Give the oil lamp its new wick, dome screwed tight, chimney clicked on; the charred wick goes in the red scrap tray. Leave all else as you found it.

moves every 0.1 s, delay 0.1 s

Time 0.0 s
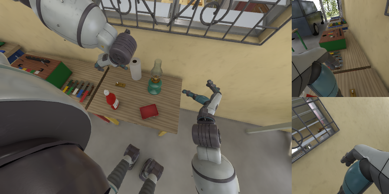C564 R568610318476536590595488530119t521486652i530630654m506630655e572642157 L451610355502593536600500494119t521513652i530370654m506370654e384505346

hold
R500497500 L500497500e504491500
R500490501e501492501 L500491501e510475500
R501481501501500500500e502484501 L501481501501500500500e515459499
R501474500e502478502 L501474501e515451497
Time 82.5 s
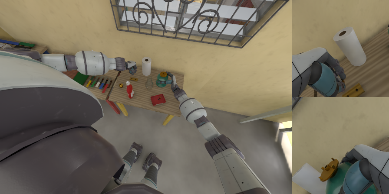C564 R540687398419526552554500584099t521491653i529612655m506609654e590633244 L469679407502600506464506407003t521454652i534428654m508432654e366578329

L547468493500521500500e512493515
L551472493500521499500
L553475493499522499500
L554479492499522499500
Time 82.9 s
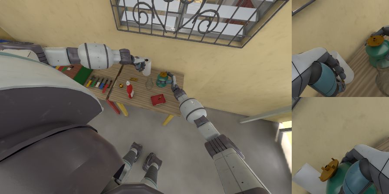C564 R540687398419526552554500584099t521491653i529612655m506609654e590633244 L488666404503600505439506421003t521453652i534428654m508432654e370575335

L554481492500522499500
L555485491500521500500
L556487492500521500500i498508497
L556490492500519499500e538507522
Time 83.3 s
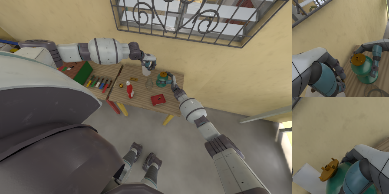C564 R540687398419526552554500584099t521491653i529612655m506609654e590633244 L510659401504600503418505443003t521453652i534428654m508432654e381578343

L556494493500518499500
L551500492500515499500
Rt502534504m501486499 L542507493500511499500
L527512496500507499500
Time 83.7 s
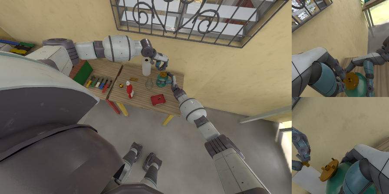C564 R540687398419526552554500584099t521491653i529611655m506609655e589633244 L533658397506600502406506465003t521454652i533428654m508432654e400583352

L512515498500504500500
L503513500
hold
L500502500500500499500
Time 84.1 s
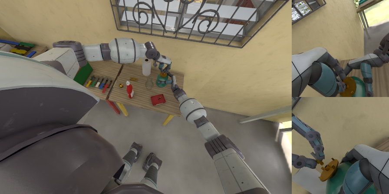C564 R540687397419526552554500584099t521491653i529611655m506609655e590633244 L537663397506600502405506469003t521454652i533428654m508432654e405585352

hold
hold
hold
L500501500500500499500
L499502500499500496500
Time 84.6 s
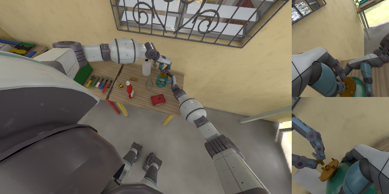C564 R540687398419526552554500584099t521491653i529611655m506609655e589633244 L537663397506600502405507469003t521454652i533428654m508432654e404586352

L498503500499500494500
L496504501498500493500
L497504501499500494500
L498505501t501487496m500504498
